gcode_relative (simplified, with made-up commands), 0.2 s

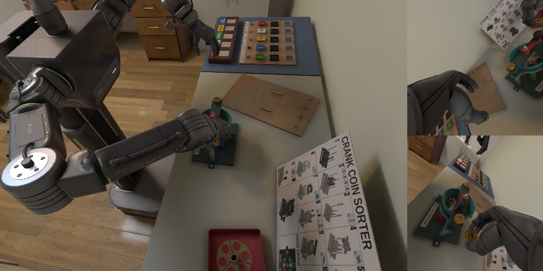R 537 -170 1006, 1 -1 -100, 36 93 0, 20, tips 13 21 104, 21 54 106, 5 54 105, -9 35 47, -18 35 43. L 456 163 1079, -1 0 -100, -99 17 0, 49, tips 13 -8 104, 20 -70 105, 6 -70 105, -8 -34 55, -18 -32 50. Base. Camera 629 -543 1556, -19 57 -80, 98 19 -10

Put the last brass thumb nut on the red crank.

T1 G91 G1 X-3.8 Y13.9 Z12.0 A0.1 B-0.1 C4.6 S5.5
